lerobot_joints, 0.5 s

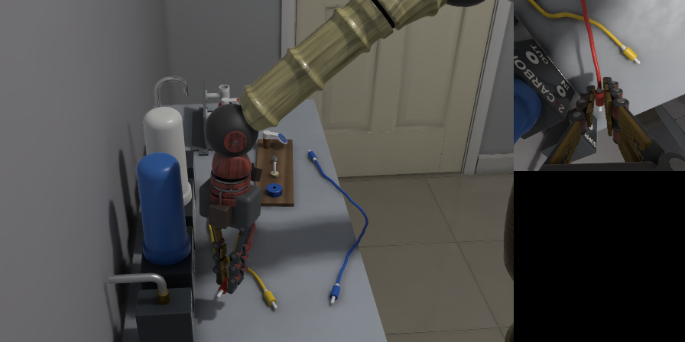R joints 13 52 16 59 6 48 -56, 794 -152 929, 8 6 -99, -63 78 0, 13. Torso joints 317. Camera 1125 622 1717, -37 -74 -56, -89 45 -1
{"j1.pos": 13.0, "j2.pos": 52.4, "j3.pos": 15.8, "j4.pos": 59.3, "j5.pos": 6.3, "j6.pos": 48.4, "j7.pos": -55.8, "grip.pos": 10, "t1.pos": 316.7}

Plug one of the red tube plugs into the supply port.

{"j1.pos": 9.8, "j2.pos": 49.6, "j3.pos": 15.9, "j4.pos": 61.3, "j5.pos": 3.9, "j6.pos": 47.9, "j7.pos": -30.2, "grip.pos": 0, "t1.pos": 316.7}
